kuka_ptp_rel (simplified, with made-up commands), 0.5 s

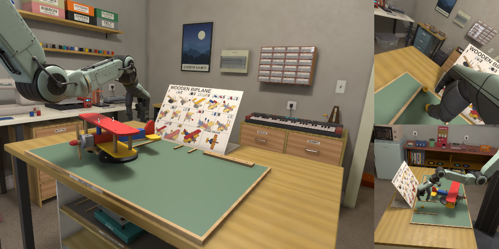R joints 46 29 79 1 -70 7, 581 -478 120, 7 6 -100, 62 -78 0, 22, tips 20 28 149, 20 84 150, 8 52 90, -14 48 80. Torso joints 755. Base. Camera -495 -254 332, 89 -40 -22, -40 -91 5

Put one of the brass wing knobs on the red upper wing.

PTP_REL {A1 -2.57, A2 10.84, A3 -26.39, A4 -3.29, A5 14.33, A6 -2.04}
GRIP(21.6)
